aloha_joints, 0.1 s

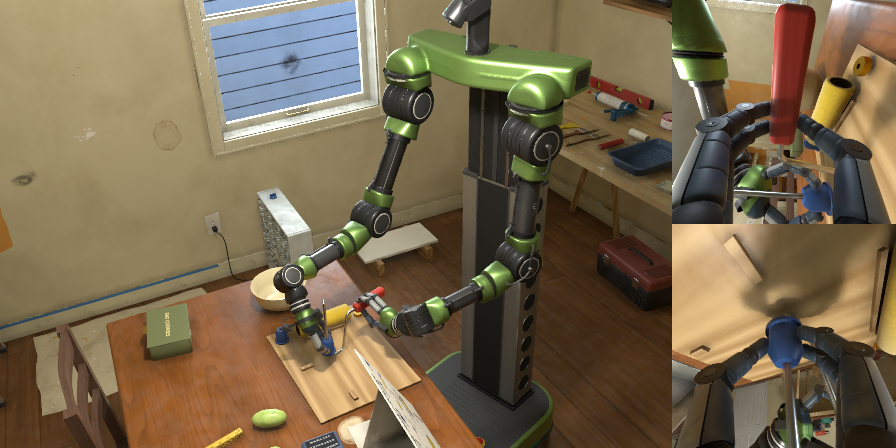R joints -1 24 65 43 -80 134, 577 -111 831, -34 22 -92, -63 -78 4, 28, tips 0 -23 145, 12 22 146, -12 23 146. L joints -17 -3 86 52 -71 -85, 426 -105 894, 2 -100 3, 0 -3 -100, 23, tips 0 20 144, 12 -20 146, -12 -20 146. Torso joints 673. Base. Camera 1495 1147 2166, -54 -67 -51, -75 66 -8
[-0.289, -0.053, 1.497, 0.910, -1.244, -1.479, 0.19, 0.000, 0.020, 0.144, 0.012, -0.020, 0.146, -0.012, -0.020, 0.146, -0.012, 0.410, 1.133, 0.744, -1.396, 2.339, 0.22, 0.000, -0.023, 0.145, 0.012, 0.022, 0.146, -0.012, 0.023, 0.146, 0.673, 0.000, 0.000, 0.000]

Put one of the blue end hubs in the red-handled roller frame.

[-0.289, -0.053, 1.497, 0.911, -1.244, -1.479, 0.07, 0.000, -0.006, 0.131, 0.012, 0.004, 0.136, -0.012, 0.004, 0.135, -0.011, 0.410, 1.124, 0.745, -1.387, 2.331, 0.18, 0.000, -0.024, 0.145, 0.012, 0.023, 0.146, -0.012, 0.024, 0.146, 0.673, 0.000, 0.000, 0.000]
